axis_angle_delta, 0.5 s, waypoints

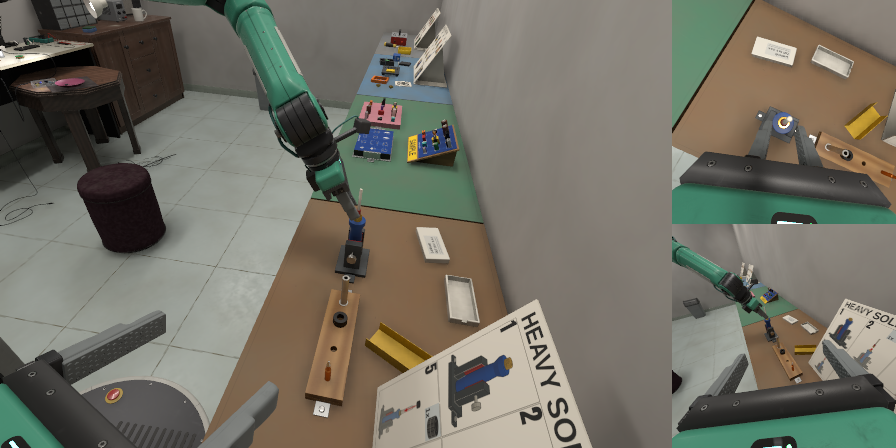R 485 -97 316, 40 87 -30, 91 -41 4, 110. L 571 361 157, 47 10 -87, 22 -98 1, 34. Camera 591 -229 564, -7 79 -61, 99 13 5

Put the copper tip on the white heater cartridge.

right position: 0.0 0.0 0.0; rotation: 0.55 -0.76 -0.36 0.1
left position: -3.0 -8.5 -0.5; rotation: 0.04 0.03 -1.00 7.5; gripper: 3.0
